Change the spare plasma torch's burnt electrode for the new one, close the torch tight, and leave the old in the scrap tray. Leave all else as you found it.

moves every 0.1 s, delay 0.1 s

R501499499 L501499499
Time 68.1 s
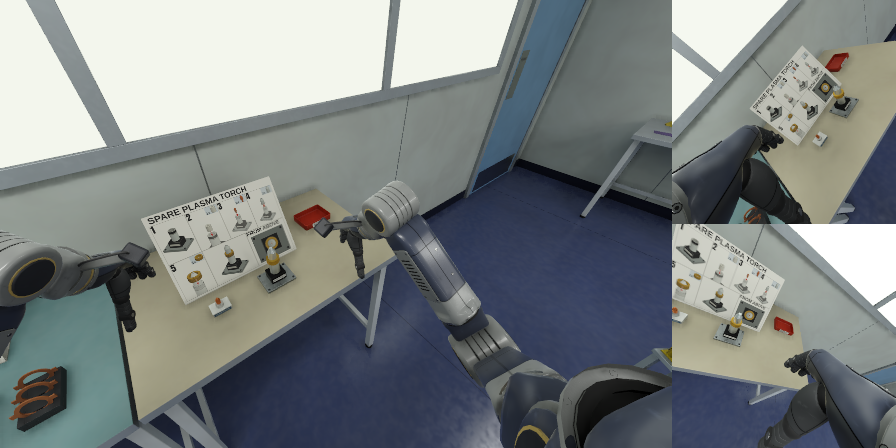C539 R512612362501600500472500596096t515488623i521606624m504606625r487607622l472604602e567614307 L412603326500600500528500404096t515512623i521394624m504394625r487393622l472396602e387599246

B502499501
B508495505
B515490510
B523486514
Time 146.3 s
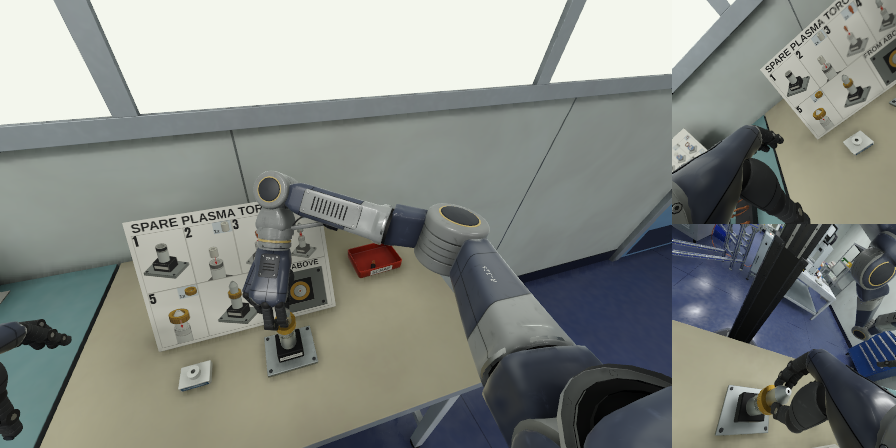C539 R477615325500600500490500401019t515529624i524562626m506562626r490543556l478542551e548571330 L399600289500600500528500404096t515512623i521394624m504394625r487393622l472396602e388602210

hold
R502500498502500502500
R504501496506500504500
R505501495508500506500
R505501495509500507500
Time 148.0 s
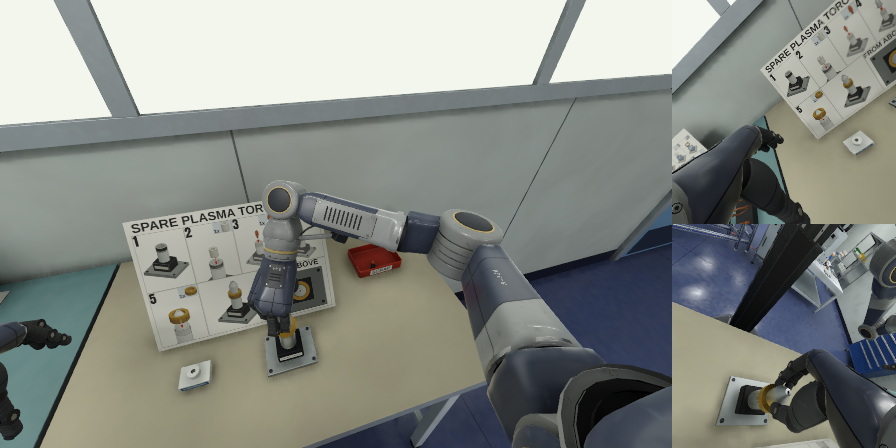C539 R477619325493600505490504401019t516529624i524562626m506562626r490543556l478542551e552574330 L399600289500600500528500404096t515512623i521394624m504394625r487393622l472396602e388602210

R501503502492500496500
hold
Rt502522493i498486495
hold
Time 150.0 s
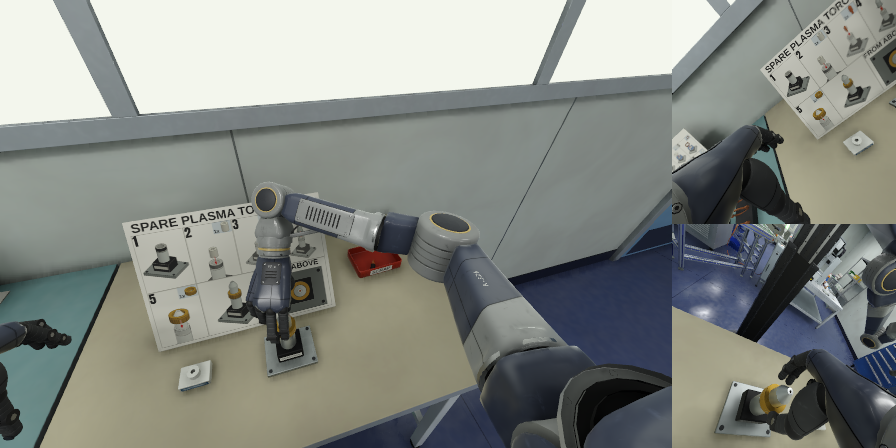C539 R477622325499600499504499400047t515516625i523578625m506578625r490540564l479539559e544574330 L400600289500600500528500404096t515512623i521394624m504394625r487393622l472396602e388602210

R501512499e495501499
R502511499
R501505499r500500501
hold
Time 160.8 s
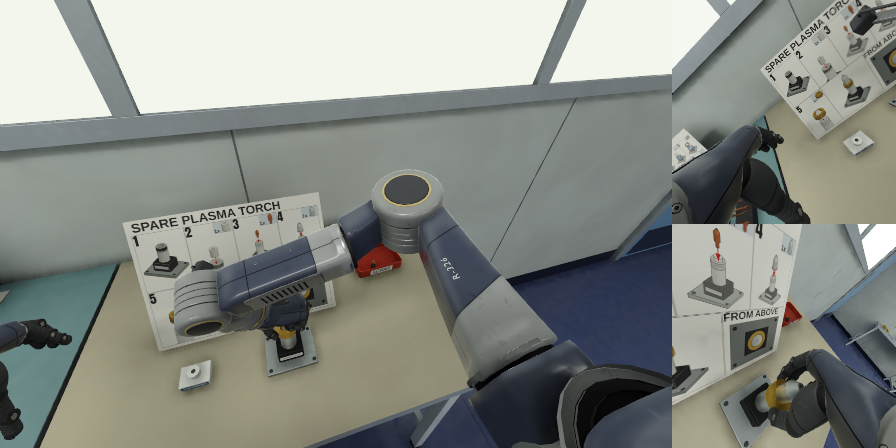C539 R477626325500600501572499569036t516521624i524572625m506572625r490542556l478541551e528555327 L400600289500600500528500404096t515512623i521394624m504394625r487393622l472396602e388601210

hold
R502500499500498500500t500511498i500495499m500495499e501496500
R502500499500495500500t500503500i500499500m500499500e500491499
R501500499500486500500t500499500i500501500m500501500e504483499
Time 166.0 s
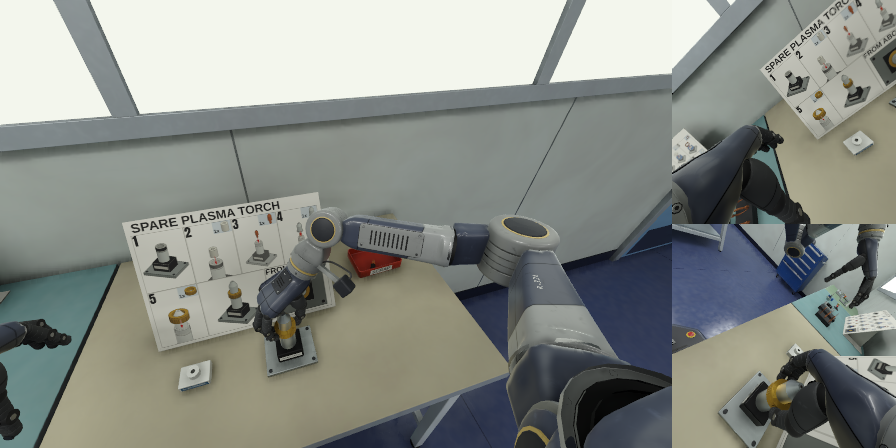C539 R477627325501600501407501464036t516522624i525573625m506573625r490541558l479541552e576571326 L399600289500600500528500404096t515512623i521394624m504394625r487393622l472396602e388601210

R501499500500537501500r500501499l500501499e515475496
R501499500500535500500e503463500
R501499500500533500500
R501499499500532500500t500515496i498490498r499501499
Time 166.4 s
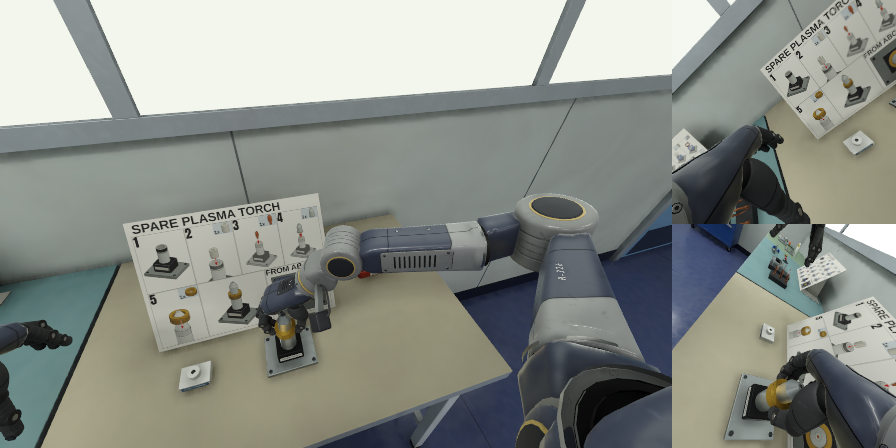C539 R477628325501600501401501516035t516522624i525573625m506572625r490542557l478542552e579560325 L399601289500600500528500404096t515512623i521394624m504394625r487393622l472396602e389602210

R501499499499533500500
R501499500499536500500
R501499500500539500500e476511508
R501499500501544500500
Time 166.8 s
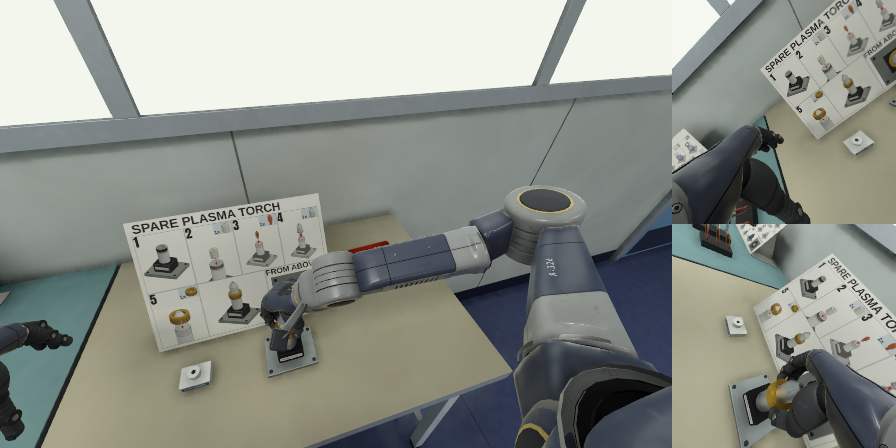C539 R477627325501600500423501564035t515522624i524572625m506572625r490542556l478542551e573561327 L399600289500600500528500404096t515512623i521394624m504394625r487393622l472396602e388602210

R501499500500550500500e454511511
R501500500500552500500
R501499500500553500500e443513504
R502500499500553499500e444504500
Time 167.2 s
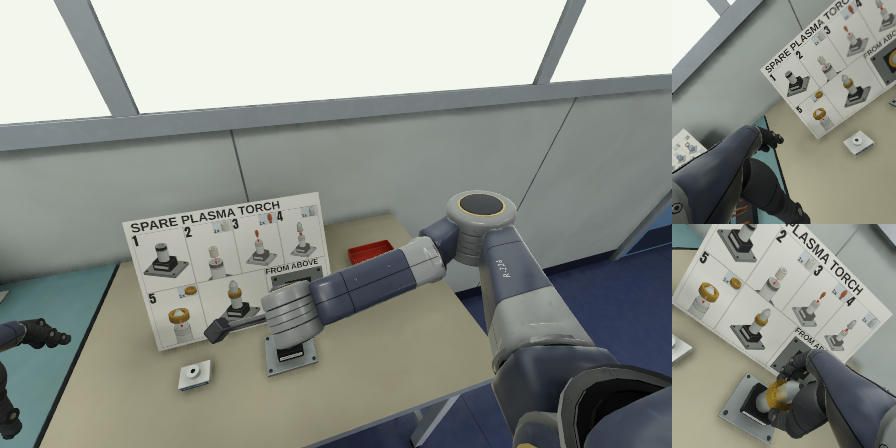C539 R477627325499600500500500600036t515521624i524572625m506572625r490542556l478542551e551567331 L399600289500600500528500404096t515512623i521394624m504394625r487393622l472396602e388601210

R502500499500553499500e445483497
R502500499500553499500e452468493
R502500499500551499500e457467489
R502499499500534500500e475480492
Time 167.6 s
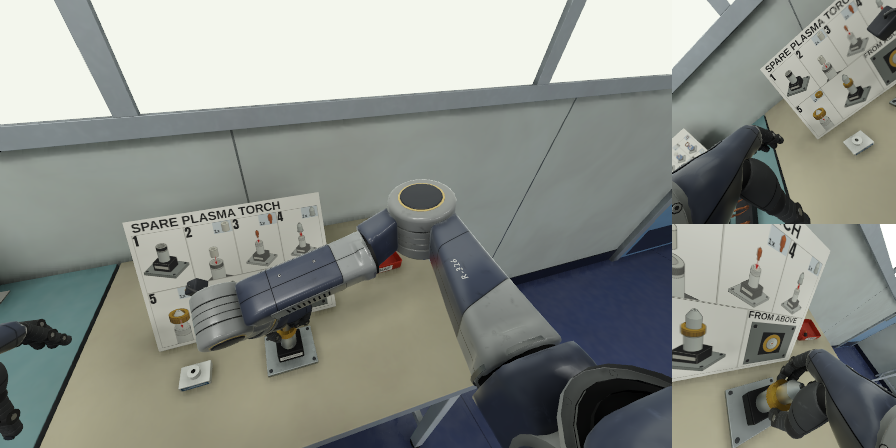C539 R477627325501600501568499573035t515521624i524572625m506572625r490542556l478542551e530556328 L400600289500600500528500404096t515512623i521394624m504394625r487393622l472396602e388602210

R502499499499513500500
R502499499499503500500
hold
Rt502515497i498493499m500495499
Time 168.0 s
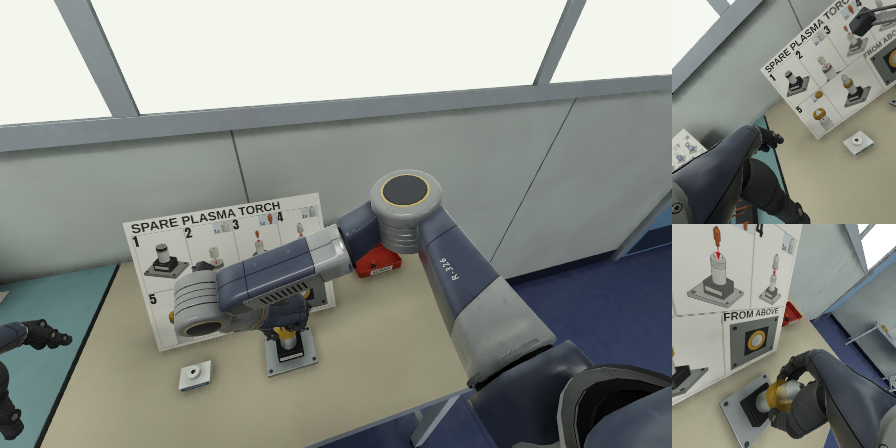C539 R477627325501600500573499569036t515521624i524572625m506572625r490542556l478542551e528555327 L400600289500600500528500404096t515512623i521394624m504394625r487393622l472396602e388602210

R502499498500498500500t501506499i499497499m500498499e499495499
R502499499500496501500t500499500i500501500m500501500e501490499
R502499499500488501500t499498500i500501500m500502500e502484498
R501499499500478500500t499497500i500502500m500503500
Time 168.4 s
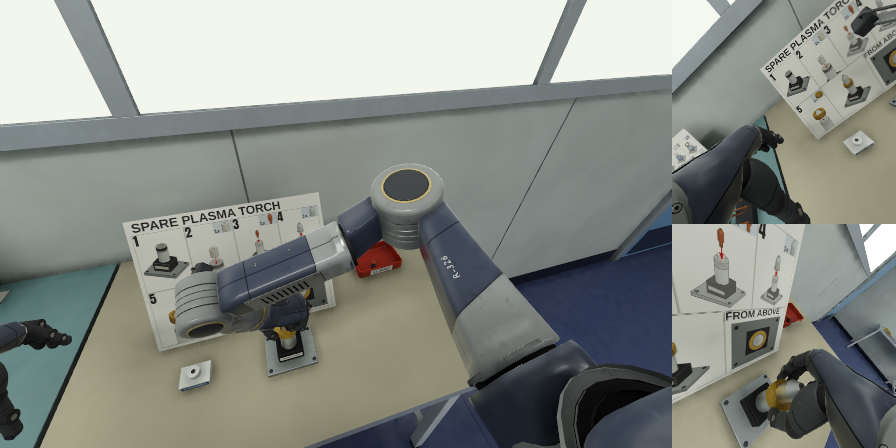C539 R477627325500600500566500575039t516519624i524573625m506573625r490542556l478542551e528550326 L400600289500600500528500404096t515512623i521394624m504394625r487393622l472396602e388602210

R501500499500466500500t499497500i500503500m500503500e517485502
R501500500500456500500
R501499500500452500500r500499502l500499501
R501499500500451501500i500501500m500501500r500499504l500498504
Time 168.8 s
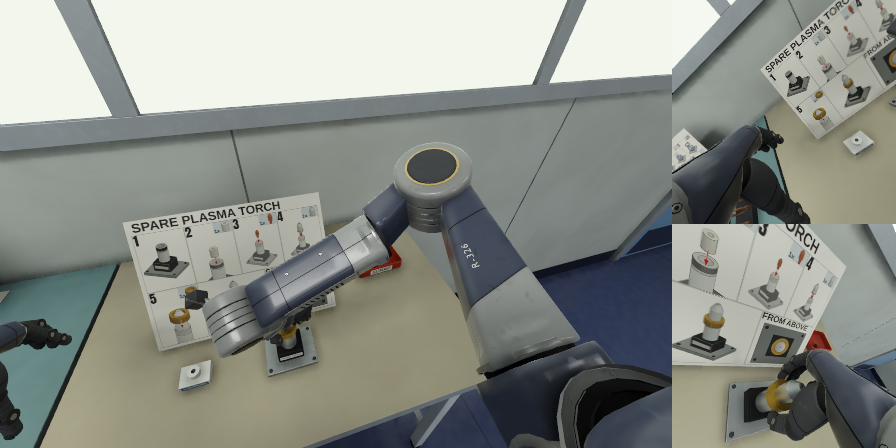C539 R477627325501600500511500599045t515517624i524576625m506576625r490542557l478541552e539545328 L400600289500600500528500404096t515512623i521394624m504394625r487393622l472396602e388602210

R501499499500450501500l500499503e549489501
R502499499501450501500r500499506l501498503
R501499500501450501500l501498503e549488493
R501499500500451501500r500499505l501499503
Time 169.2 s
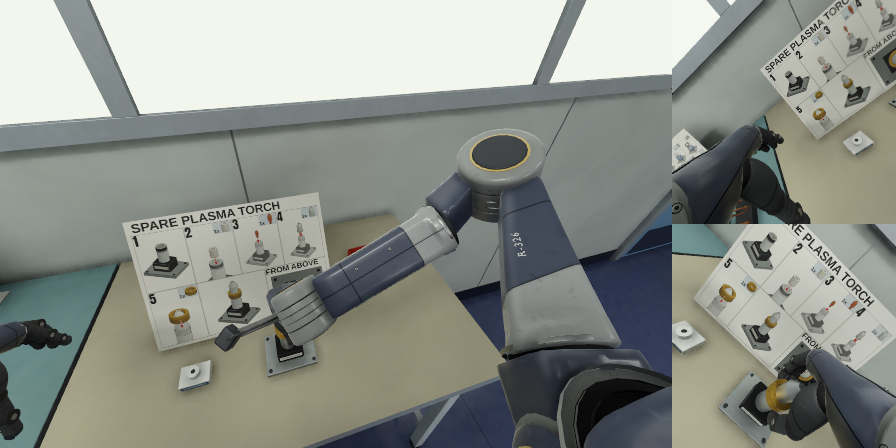C539 R477627325501600501439500579045t515516624i524577625m506577625r490540563l479539556e560540327 L399600289500600500528500404096t515512623i521394624m504394625r487393622l472396602e388602210

R501498500500459501500r500500502
R501498500500469501500r500500501l500500501e517492493
R500499500500475500500r500500501l500500501e513500497
R500499501500477500500l500500501e514510500
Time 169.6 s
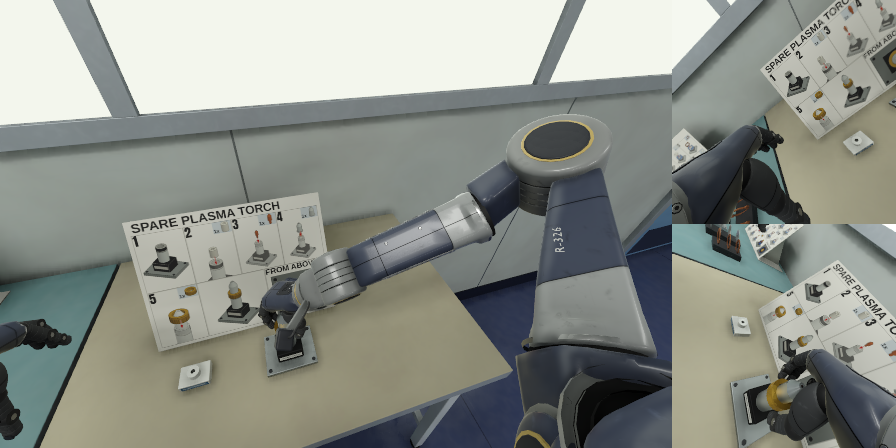C539 R477627325501600501406501534046t515516624i524577625m506577625r490540566l478538559e569536324 L399600289500600500528500404096t515512623i521394624m504394625r487393622l472396602e388602210

R501499501500477501500e514516501
R501499501500477501500e516527503
R501499500500476500500
R501500499500475500500
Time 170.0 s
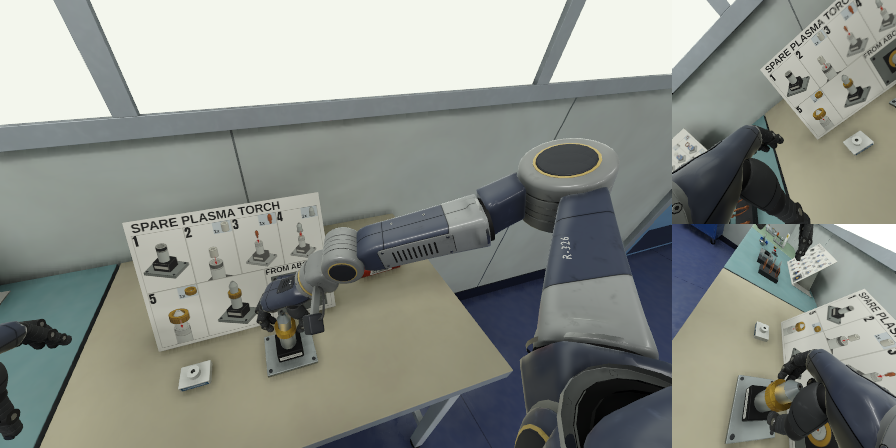C539 R477627325501600500400501504046t515516624i524577625m506577625r490540566l478539559e576547325 L399600289500600500528500404096t515512623i521394624m504394625r487393622l472396602e388602210

R501500499501472500500
R501500499501466500500e495537505
R501500499500461500500
R500500499500456500500e474526508
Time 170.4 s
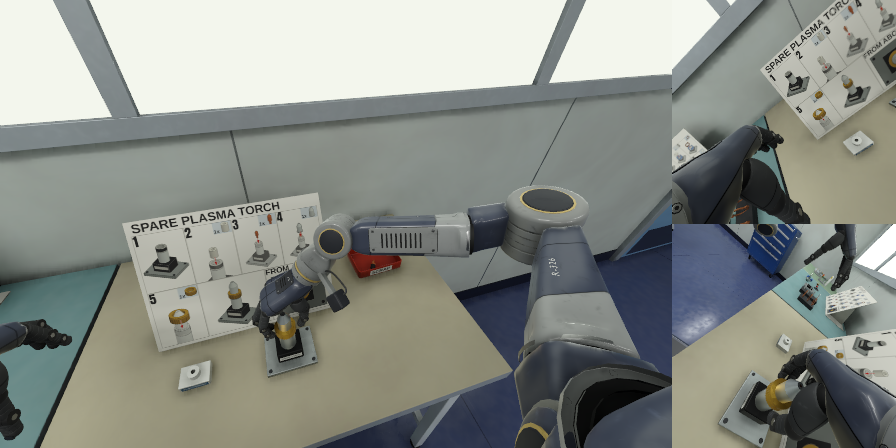C539 R477627325500600500410500456046t515516624i524577625m506577625r490540566l478539559e574564327 L399600289500600500528500404096t515512623i521394624m504394625r487393622l472396602e388602210

R500500499501452500500
R500499499501450500500e455506509
R501500499501450499500
R501500499501450499500e446498504
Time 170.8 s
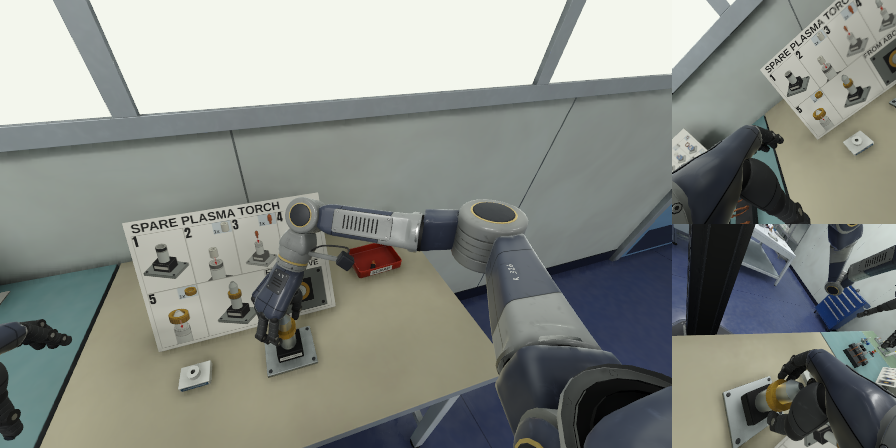C539 R477627325500600500473500404046t515516624i524577625m506577625r490540566l478539559e556568330 L400600289500600500528500404096t515512623i521394624m504394625r487393622l472396602e388602210

R501500499501452499500
R501499500501468499500
hold
hold
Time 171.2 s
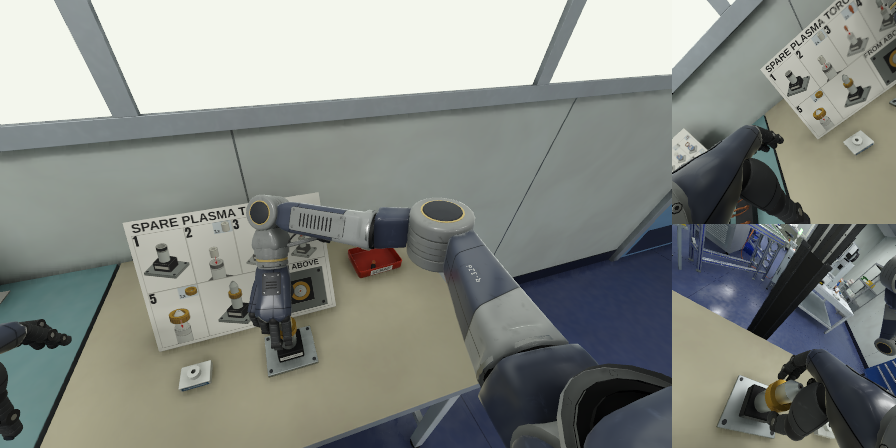C539 R477627325500600500510500401046t515516624i524577625m506577625r490540566l478539559e543568330 L400600289500600500528500404096t515512623i521394624m504394625r487393622l472396602e389602210

R502500500501500500500
hold
hold
Re500509499
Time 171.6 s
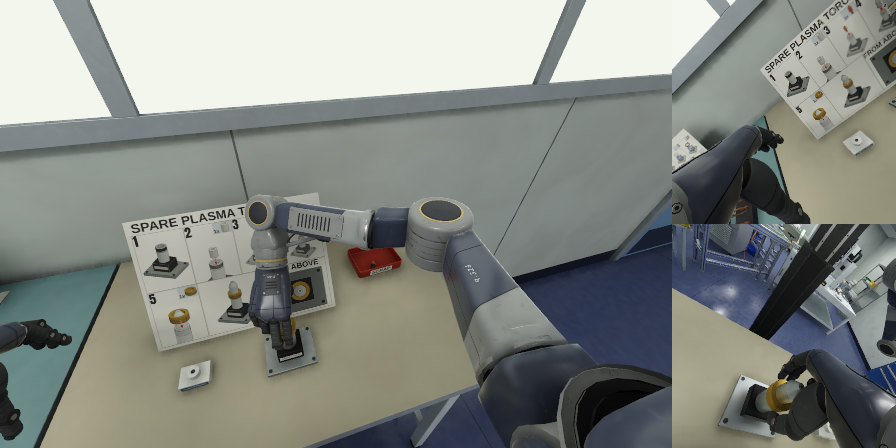C539 R477627325500600501510500401046t515516624i524577625m506577625r490540566l478539559e542568330 L400600289500600500528500404096t515512623i521394624m504394625r487393622l472396602e388602210

Rt500501500i500499500e499513499
Rt500509500i500491500m500491500
R502500499500501500500t500502500i500499500m500499500
R501499499500502500500t500507499i499498499m500498499r500500498l501501499
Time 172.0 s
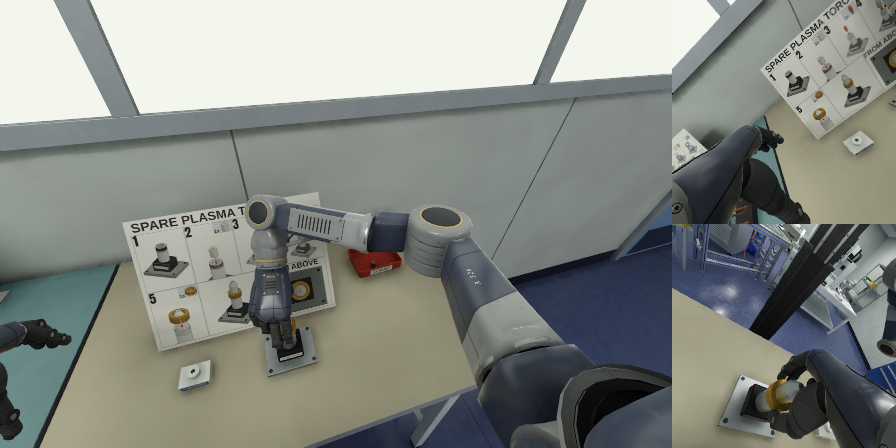C539 R477627325500600500510500400039t515519624i524573625m506573625r490540566l478539559e543571330 L400600289500600500528500404096t515512623i521394624m504394625r487393622l472396602e388602210

R501499499500502500500t501512498i499496499m500497499r500500497l501501498
R502500499500503500500t501516497i499494499m500494498r500500497l501501497
R502499499500504500500r500500497
R501499499500517500500t502516497i499493499m500493499r500500497l500500498e515500501
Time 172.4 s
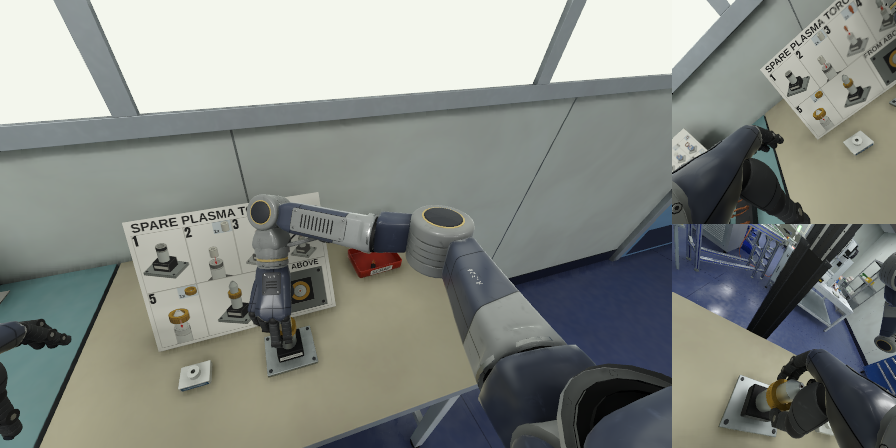C539 R477627325501600500505500400036t514521624i524573625m506573624r490540563l479540556e544571330 L400600289500600500528500404096t515512623i521394624m504394625r487393622l472396602e388602210

R501500499500537501500t503515497r500500497l500500498
R502499499500549501500r500500497l500500498
R502499500500552501500r500501497l500501498
R501499500500552500500
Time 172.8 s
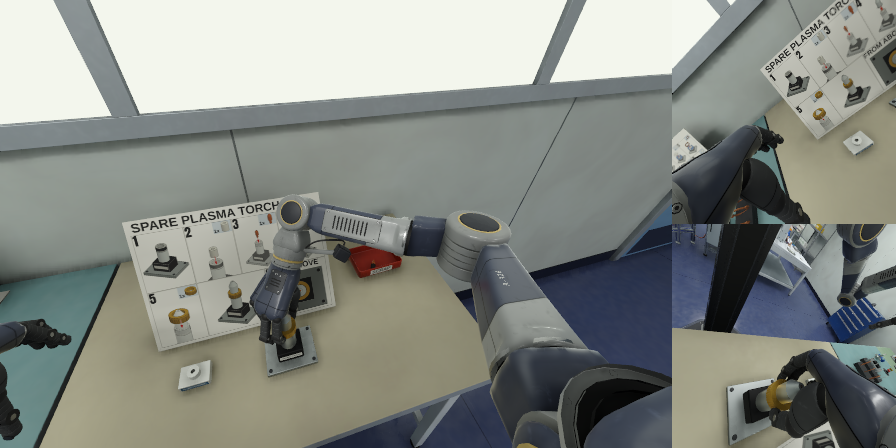C539 R477627325500600501435501424036t514522624i524573625m506573625r490540559l478540553e563575329 L399600289500600500528500404096t515512623i521394624m504394625r487393622l472396602e388602210

R501499500500552500500i499492499m500493498r500501498l500501498e545497489
R501499500500548501500
R501499500500542501500e526483493
R501499500500538500500r500501499l500501499
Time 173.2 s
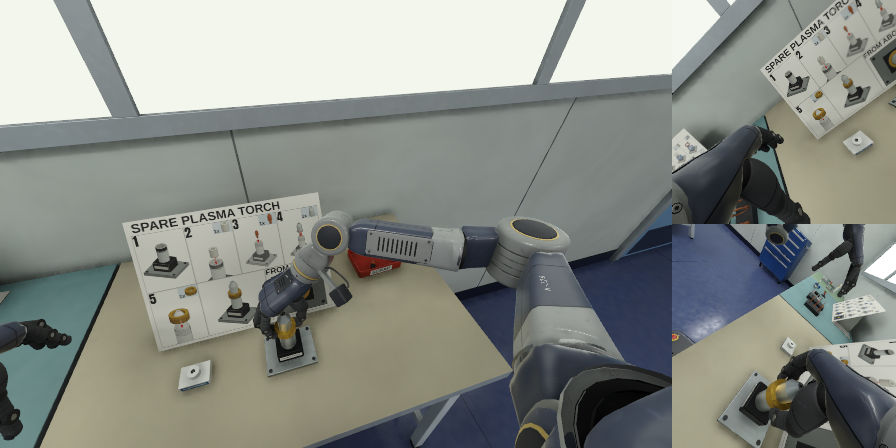C539 R477627325500600501403500476036t515522624i524573625m506572625r490541557l478541552e578571325 L399600289500600500528500404096t515512623i521394624m504394625r487393622l472396602e388602210

R501499500500535500500e507470499
R501500500500533500500e501469501
R501500499500532500500r499501499
R501500499500533500500
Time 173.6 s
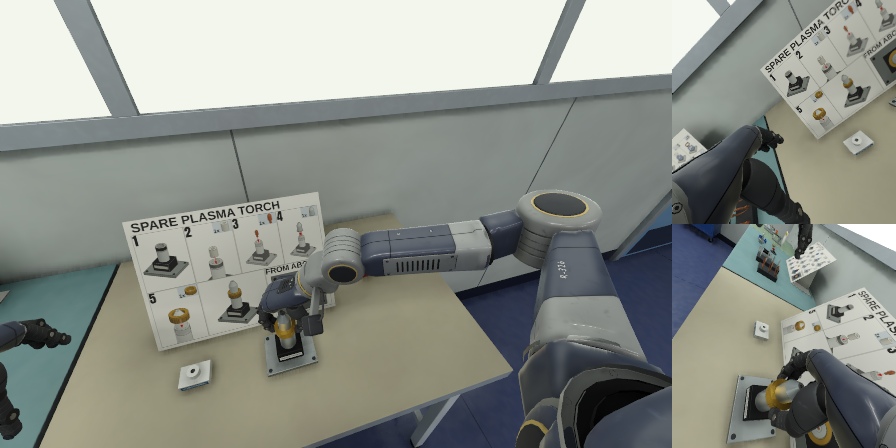C539 R477626325501600501405500532036t515522624i524573625m506572625r490542556l478542551e579559325 L399599289500600500528500404096t515512623i521394624m504394625r487393622l472396602e388601210

R501500499499536500500
R501500499499539500500
R501500500500543500500
R501500500500549500500e454512511
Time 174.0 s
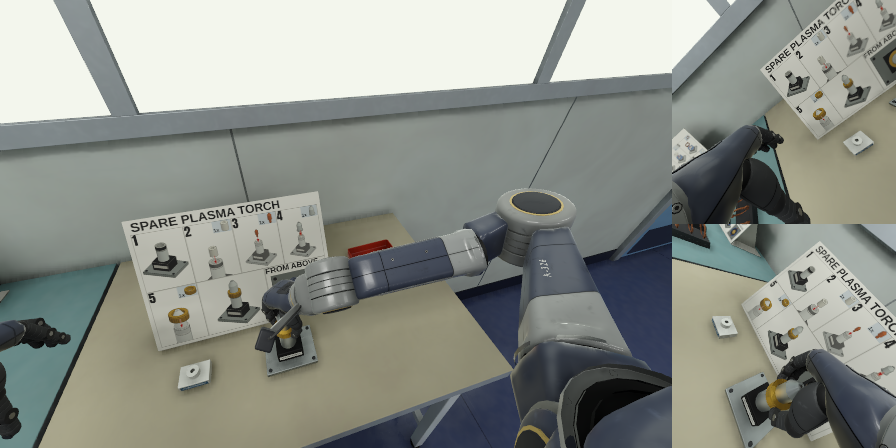C539 R477626325500600500442500581036t515522624i524573625m506572625r489542556l478542551e570564328 L399599289500600500528500404096t515512623i521394624m504394625r487393622l472396602e388601210

R501500500500552500500
R501501500500553500500e441514504
R501501500500553499500e441506500
R501501499499553499500e444486497
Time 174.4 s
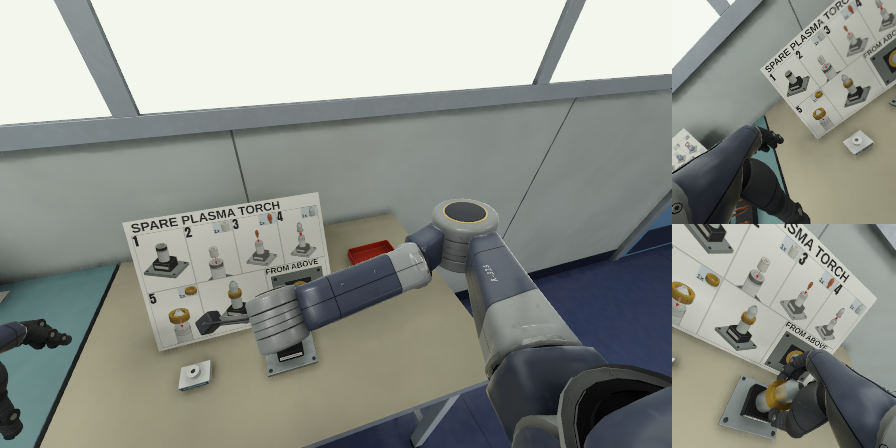C539 R477627325499600501507500600036t515521624i524572625m506572625r489542556l478542551e546569331 L399600289500600500528500404096t515512623i521394624m504394625r487393622l472396602e388602210

R501501499499553499500e450470494 Le500500500
R502501499499552499500e457467491
R502500499500537500500e472477492
R501500499500516500500
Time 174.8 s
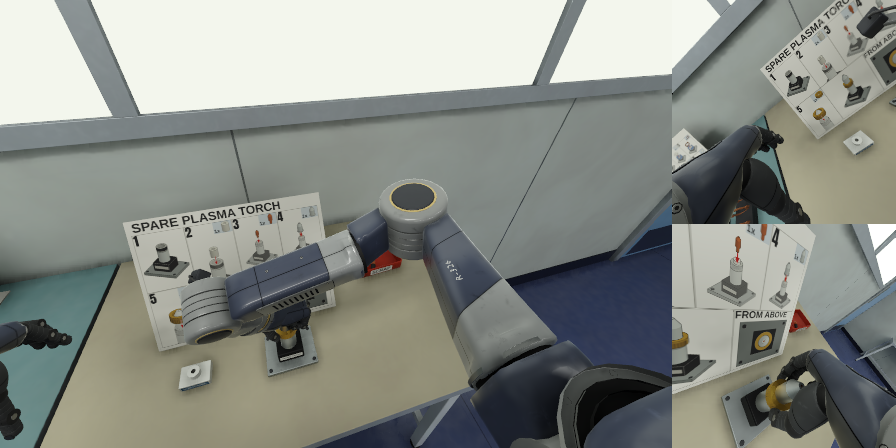C539 R478627325500600501570499571036t515521624i524572625m506572625r489542556l478542551e529557327 L400600289500600500528500404096t515512623i521394624m504394625r487393622l472396602e389602210

hold
hold
hold
Re502505501
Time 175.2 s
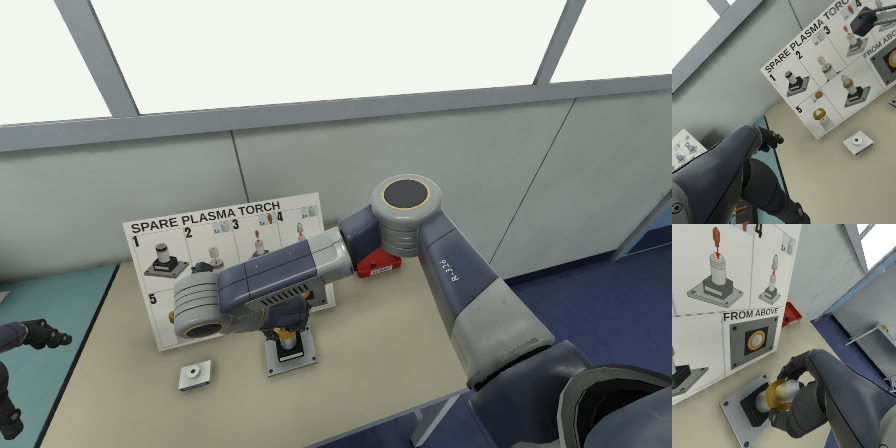C539 R477627325500600501572499569036t515521624i524572625m506572625r489542556l478542551e528557327 L400600289500600500528500404096t515512623i521394624m504394625r487393622l472396602e388602210

Re504513502
R502500500i500494498e503519502
R502500500500499500500t501507499i500497499m500497499
R502500500500497500500t499500500i499500500m500501500
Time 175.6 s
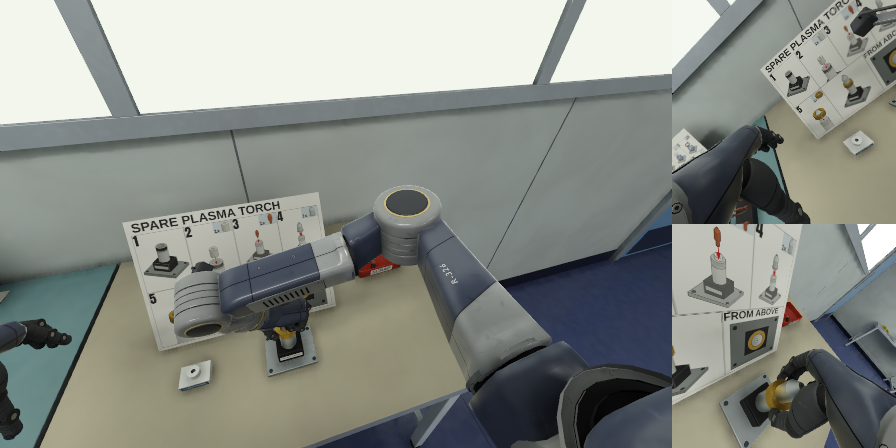C539 R477627325500600501571499570037t515520624i524572625m506572625r489542556l478542551e529562328 L400600289500600500528500404096t515512623i521394624m504394625r487393622l472396602e388602210

R501500500500491500500t500499500i499502500m500502500e504492501
R501500499500481500500t500498500i500503500m500503500
R501500499500469500500t500497500i500504500m500504500
R501499500500457501500e528485505
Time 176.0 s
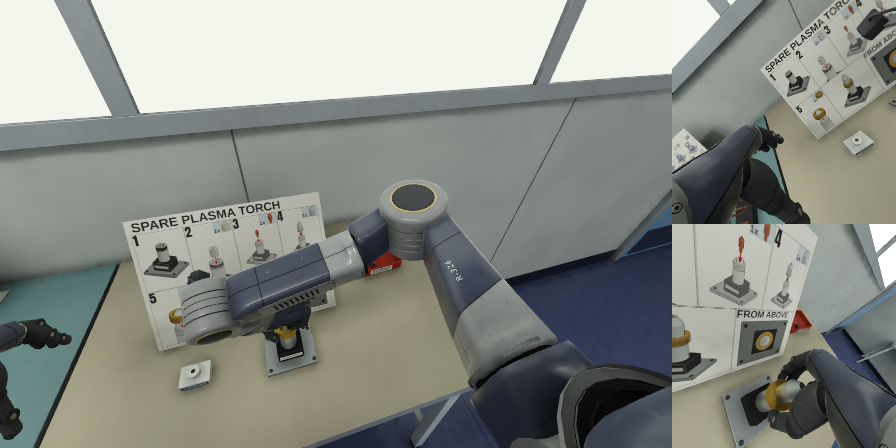C539 R477627325501600501549499587042t515518624i523576625m506575625r489542556l478542551e534558329 L400600289500600500528500404096t515512623i521394624m504394625r487393622l472396602e388601210

R501499500500451501500r500498502l500499501
R502499499500449500500r500498506l501498505e542482502
R502499499501449500500l500499503
R501499499500449501500l501499505e554485496
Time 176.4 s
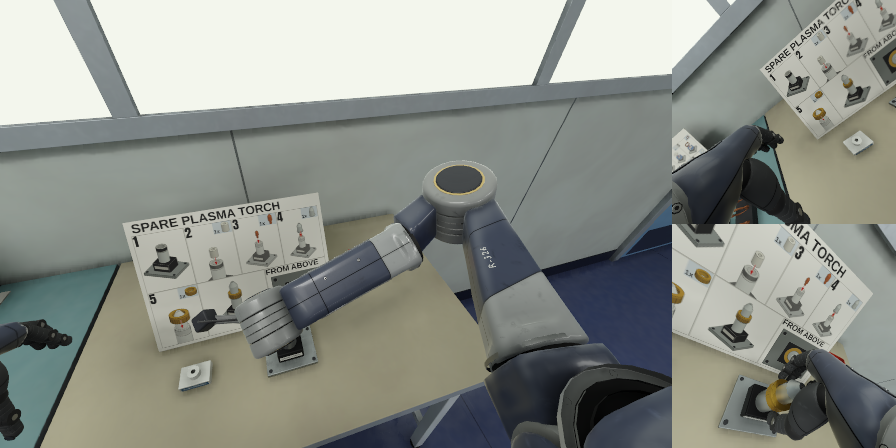C539 R477627325501600500466500594046t515516624i523577625m506577625r490540561l478540555e552551330 L399600289500600500528500404096t515512623i521394624m504394625r487393622l472396602e388602210

R501499499500450501500r500500502l501499504
R501498500500451501500r500500502e545485489
R501498500500457501500r500500502l500500502
R500498500500467501500r500500502e516482491
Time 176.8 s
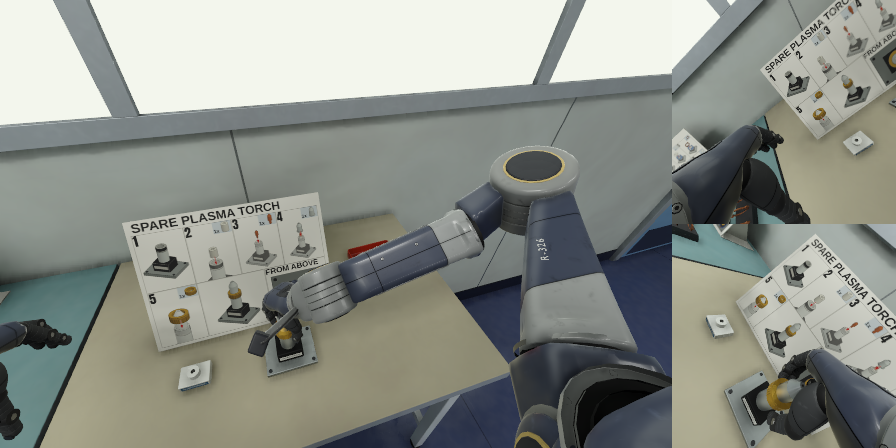C539 R477627325501600501414501551046t515516624i523577625m506577625r490540564l478539559e570545326 L399600289500600500528500404096t515512623i521394624m504394625r487393622l472396602e388602210

R500499500500474501500r500500502l500500501
R500499501500477501500
R500499501500477501500
R501499501500477500500e513522502
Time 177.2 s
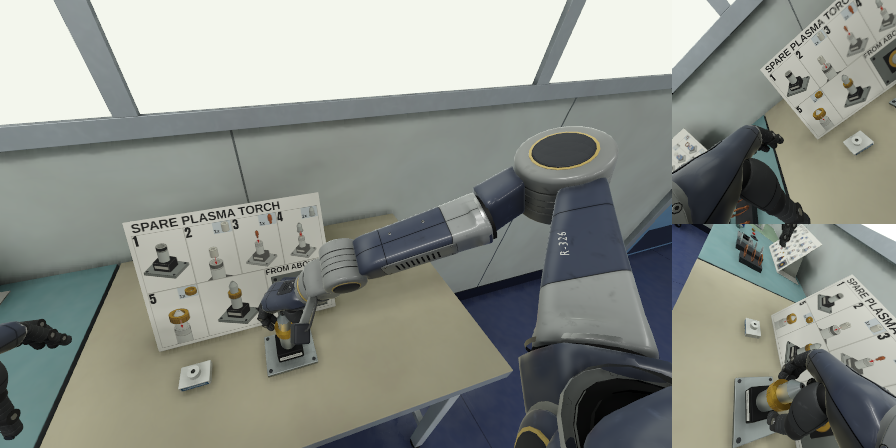C539 R477627325501600501402501517046t515516624i523577625m506577625r490540566l478539559e572539324 L399600289500600500528500404096t515512623i521394624m504394625r487393622l472396602e388602210

R501499501500476500500e520547505
R501499500500476500500e518554504
R501499499501475501500e508555503
R501500499501466500500e497557502
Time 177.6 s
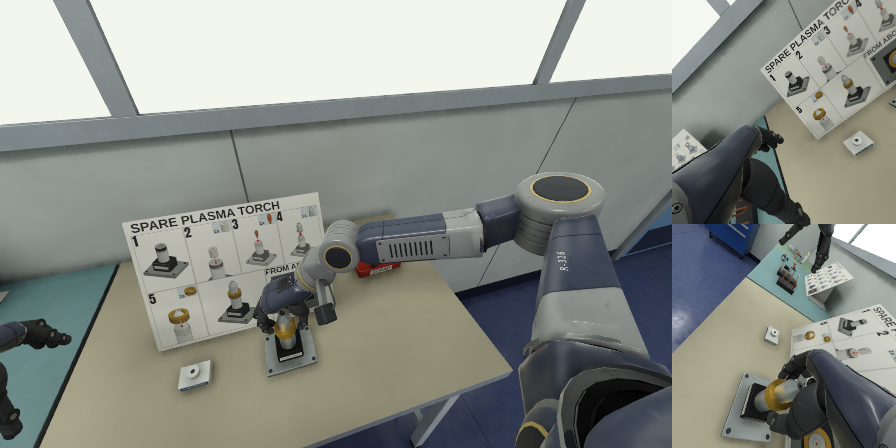C539 R477627325500600500401500485046t515516624i523577625m506577625r490540566l478539559e578560325 L399600289500600500528500404096t515512623i521394624m504394625r487393622l472396602e388601210

R501500499500457499500
R501501499500451499500
R500500499501449500500e458509510
R500500498501448500500
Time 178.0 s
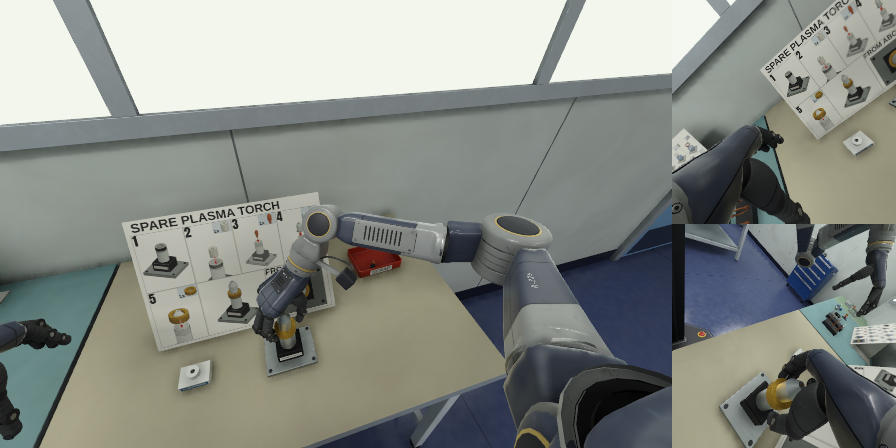C539 R477627325500600500434500425046t515516624i523577625m506577625r490540566l478539559e566574328 L399600289500600500528500404096t515512623i521394624m504394625r487393622l472396602e388601210

R500500499501450500500e447495508
R500500499500466500500
hold
R502499500501498499500
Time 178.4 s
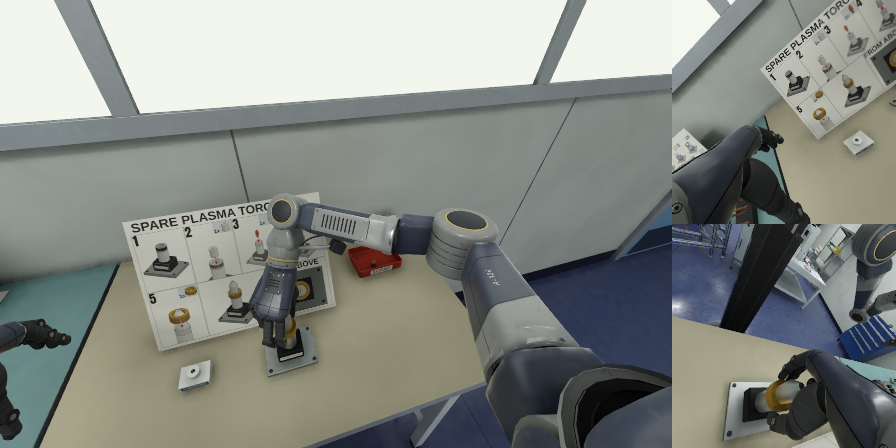C539 R477627325499600500478500402046t515516624i523577625m506577625r490540566l478539559e552573330 L400600289500600500528500404096t515512623i521394624m504394625r487393622l472396602e388601210

hold
Rt500503500i501498500m500498500
Rt500511500i501490500m500490500
Rt500511500i500489500m500489500
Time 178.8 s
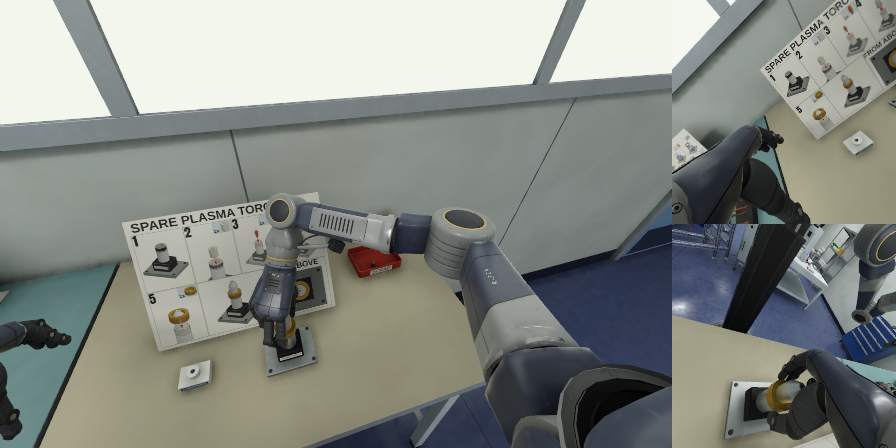C539 R477627325500600500478500402037t515521625i524573626m506573626r490540566l478539559e552572330 L399600289500600500528500404096t515512623i521394624m504394625r487393622l472396602e388601210

R501500499500501500500t500506499i499498500m500498500
R501500500500502500500t502519495i498494498m500494497r500500498l501500498
R501500500500504500500t503532489i498488496m499488494r500500497
R501500499500506500500t503532489i498485496m499486494l501500497
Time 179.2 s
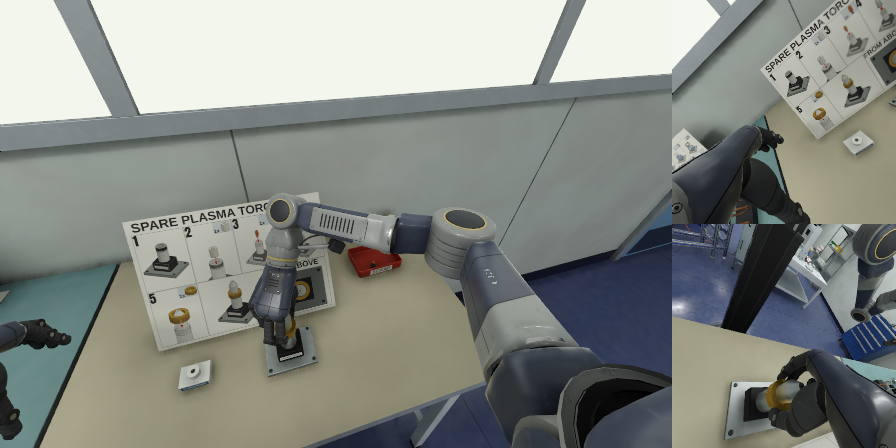C539 R477627325501600500474500403035t515523624i524573625m506573625r490540563l479539558e552572330 L399600289500600500528500404096t515512623i521394624m504394625r487393622l472396602e388601210

R501499499501520500500t503533488i498482495m499483494r500500497
R501499499501537500500r500500497l501500498e536502496
R501499499500546501500l501500498
R501499500500548501500i498482496r500501497l500500498e543496491
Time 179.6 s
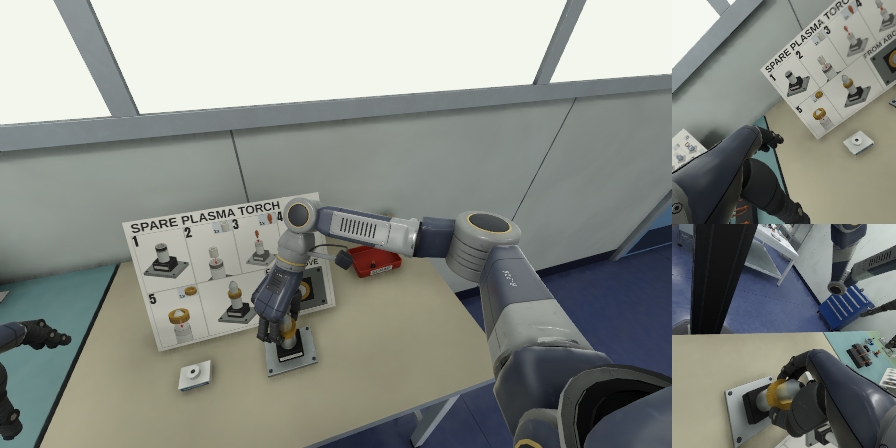C539 R477627325501600501434501425034t515523624i524573625m506572625r490540561l479539555e566574328 L399600289500600500528500404096t515512623i521394624m504394625r487393622l472396602e388602210

R501499500500548501500
R500499500500548501500r500501497l500501498e531475492
R500499500500542501500e519464496
R500499500500533501500
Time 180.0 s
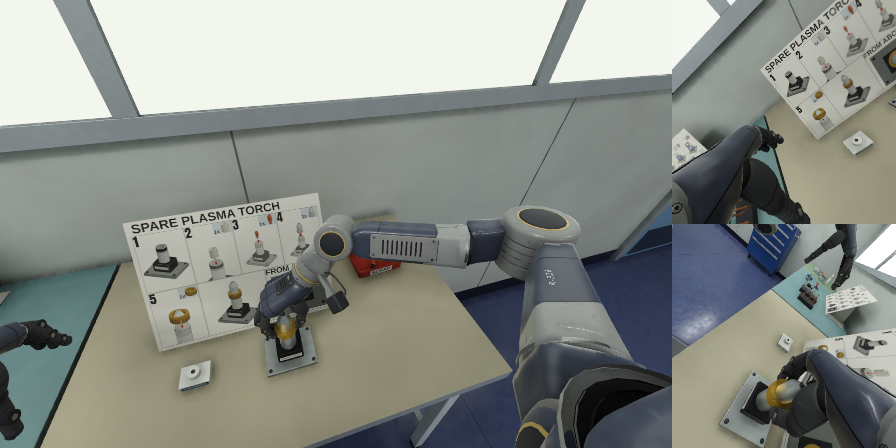C539 R477628325501600501401501485034t515523624i524573625m506572625r490541558l479540553e578564326 L399600289500600500528500404096t515512623i521394624m504394625r487393622l472396602e388602210

R500499501500528501500r500501499l500501498e499468499
R500499501500528500500e491463500
R501499500500528500500
R501500500500528500500r500501499
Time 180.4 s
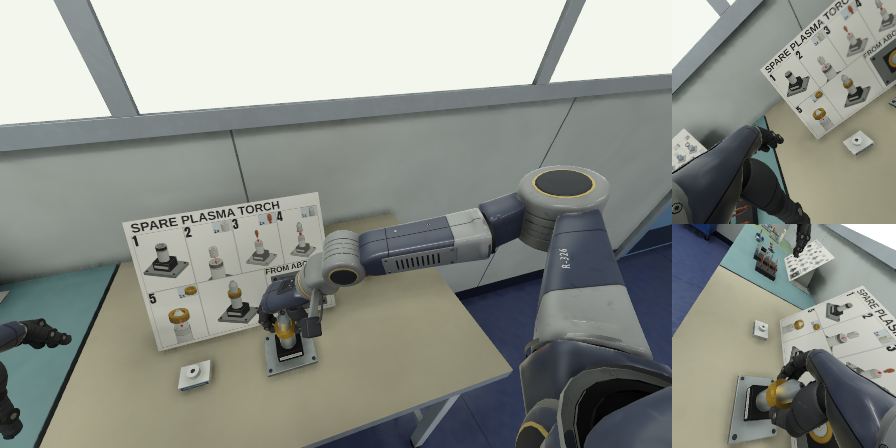C539 R478627325501600501405500532034t515523624i524573625m506572625r490542557l478541551e577550325 L399599289500600500528500404096t515512623i521394624m504394625r487393622l472396602e388601210

R501500500499530500500
R501500500500536500500
R501500500500542500500e470515510
R501500500500547500500
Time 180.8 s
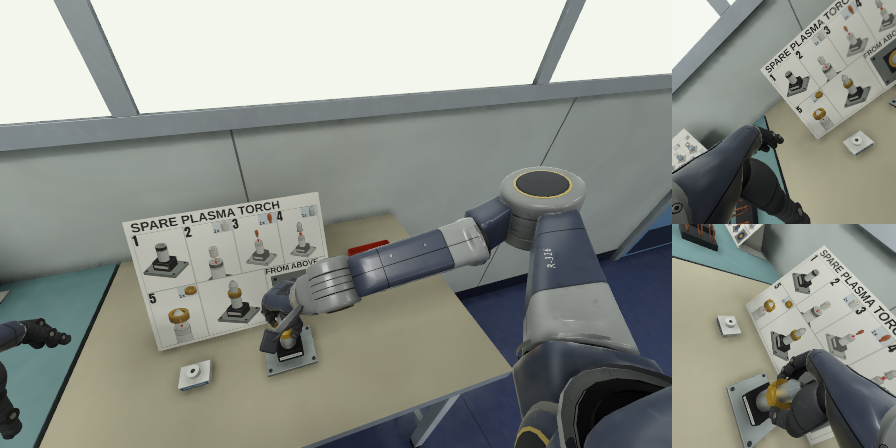C539 R477627325500600500431500572034t515523624i524573625m506572625r490543556l478541551e569555328 L399599289500600500528500404096t515512623i521394624m504394625r487393622l472396602e388601210

R501500500500548500500e451514509
R501500501500543500500
R502500501500537499500e459510502
R503500500500532499500
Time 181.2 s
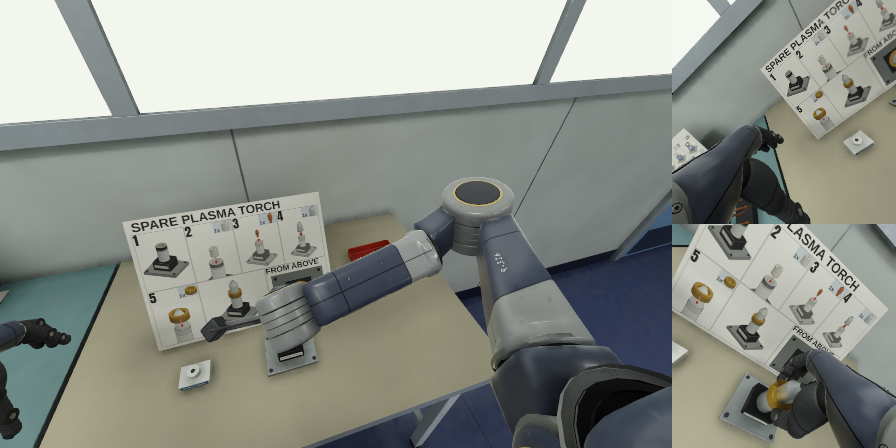C539 R477627325499600500488500599034t511522624i524571625m506572625r490543556l478541551e550561331 L400600289500600500528500404096t515512623i521394624m504394625r487393622l472396602e388601210

R503500500500529499500e471507499
R504500500500527499500t511534489i498485496
R504500500499524499500e478495497 Le500501500
R504500499499522500500t514534488e481486497
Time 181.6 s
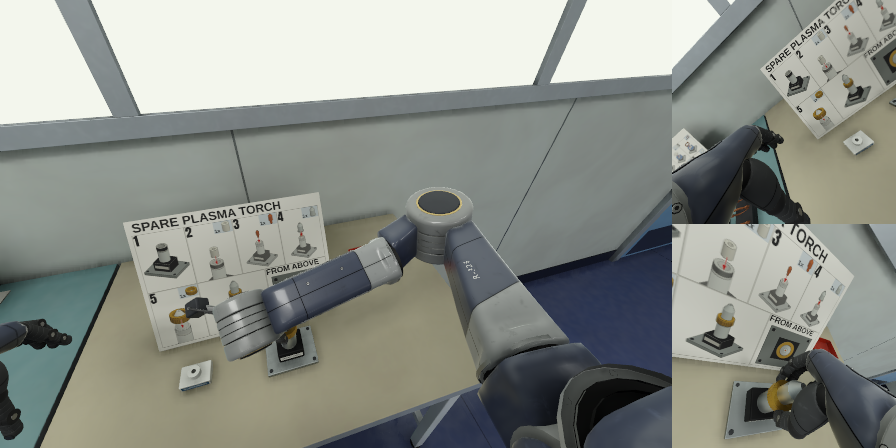C539 R477627325499600501530499595034t507523624i525569625m507573625r490543556l478541551e540562330 L400600289500600500528500404096t515512623i521394624m504394625r487393622l472396602e389602210

R504500499500520499500e483486497
R505500499499513499500e488492497
Rt515534488m499481493
hold
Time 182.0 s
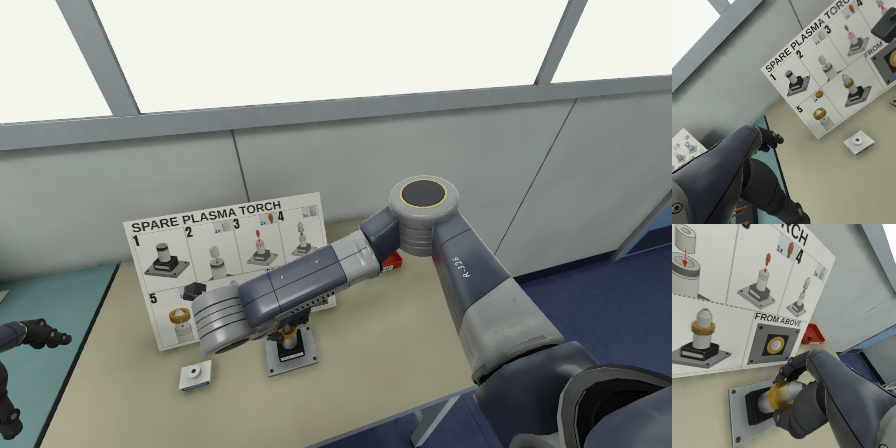C539 R477627325500600501543499590033t509523624i526569625m507573625r490543556l478541551e535558329 L400600289500600500528500404096t515512623i521394624m504394625r487393622l472396602e388601210

Rt516534488i495487496
R501499499500500500500
hold
Rt517534488i496486496
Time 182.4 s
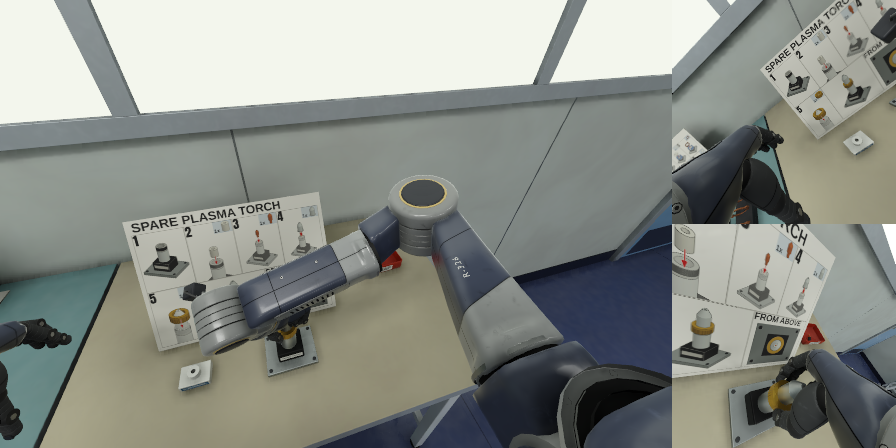C539 R476627325499600502541499591034t510523624i525569625m507573625r490543556l478541551e534558329 L400600289500600500528500404096t515512623i521394624m504394625r487393622l472396602e388601210

hold
R501499499500500500500
hold
hold
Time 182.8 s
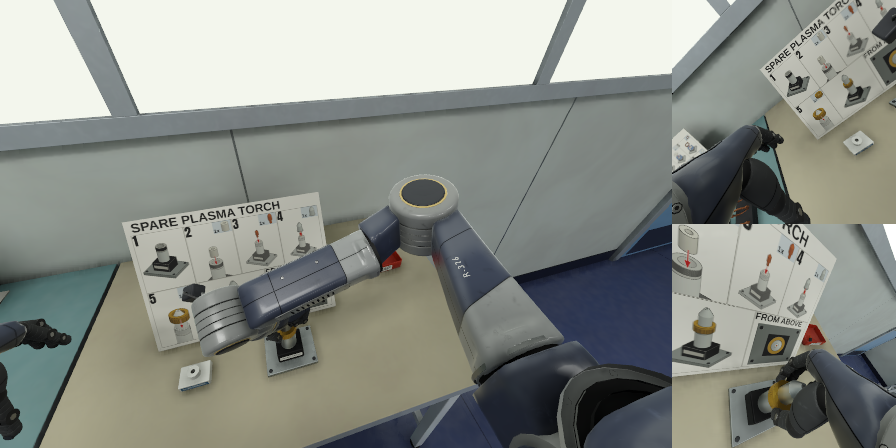C539 R476627325499600502540499592034t512523624i525569625m507574625r490543556l478541551e535558329 L400600289500600500528500404096t515512623i521394624m504394625r487393622l472396602e388601210

Rt516534487i496485495
hold
R502500499500502500500t509520495i498492498m499489497
R504500499499504500500t499502500i500499500m500499500e498496499
R505500499499505499500t499499500i500501500m500501500e497493499
Rt499498500i500502500m500503500e497493499
